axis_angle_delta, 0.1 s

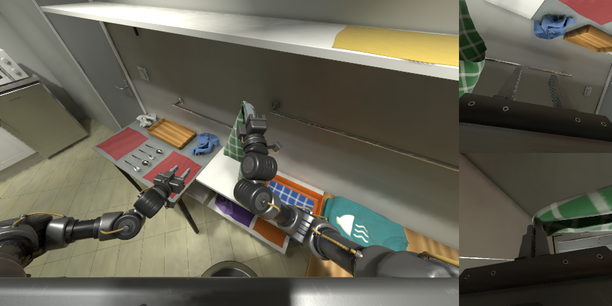R 571 -60 553, 97 8 23, 21 19 -96, 3. L 528 216 265, 90 -25 -34, 27 96 0, 50. Base. Head 0 49. Camera 128 0 838, 66 0 -75, 0 -100 0

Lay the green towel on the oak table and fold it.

right position: 0.5 0.1 0.3; rotation: 0.93 0.17 0.33 9.1; gripper: 0.5
left position: -0.2 -0.4 0.1; rotation: -0.02 -0.50 -0.87 1.1
base: 0.0 0.0 0.0
